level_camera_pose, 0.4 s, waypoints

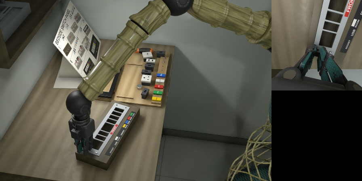R -193 1016 842, -1 100 0, 89 0 -45, 16. Base. Camera 1868, 0 65 76, 100 0 0
R452754461499600500589500455016 B500500500

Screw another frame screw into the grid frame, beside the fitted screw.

R454754461500600499592500538016
